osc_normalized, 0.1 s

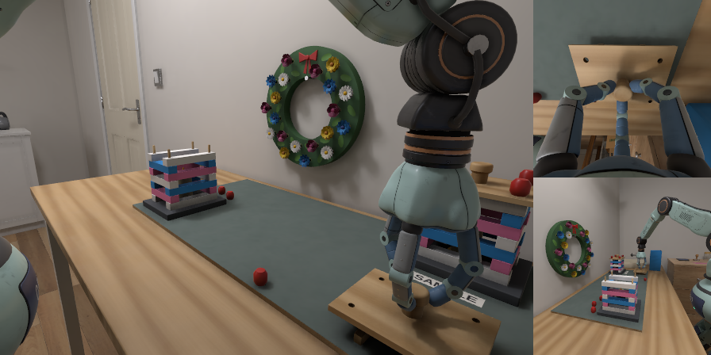R 379 -430 75, 0 0 -100, -48 -88 0, 23, tips 0 -18 146, 17 11 146, -17 10 146. Base. Camera 53 -525 283, 67 70 -25, 73 -69 1

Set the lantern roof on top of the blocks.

[0.004, 0.075, 0.105, -0.001, -0.001, 0.085, 0.88, 0.000, 0.007, -0.004, 0.000, 0.000, 0.000, 0.006, -0.003, -0.003, 0.000, 0.000, 0.000]
